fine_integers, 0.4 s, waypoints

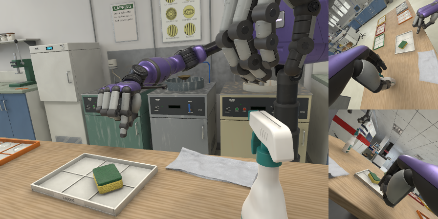R 892 387 96, 18 56 -81, 26 77 59, 0, tips 37 77 140, 30 82 217, 10 76 130, -17 71 116, -39 68 104. L 591 785 327, -5 3 -100, -100 1 5, 52, tips 26 -43 218, 37 -120 219, 7 -121 219, -22 -122 213, -48 -126 191. Camera 825 1170 373, -10 -96 -26, -99 13 -7
89162,38733,9575,4688,28613,9322,0,3682,7714,14034,3032,8224,21745,1033,7615,12980,-1737,7060,11582,-3898,6767,10428,59112,78490,32712,21986,-22238,-875,5165,2615,-4286,21770,3706,-12048,21914,706,-12093,21909,-2172,-12213,21302,-4792,-12557,19108

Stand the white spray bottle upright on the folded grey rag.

89172,38747,9592,4733,28558,9275,0,3723,7716,14037,3013,8433,21782,1032,7614,12969,-1739,7061,11572,-3900,6767,10419,64038,87263,32286,21484,-22957,-120,5152,2628,-4292,21713,3708,-12052,21912,707,-12090,21905,-2171,-12211,21299,-4791,-12509,19106
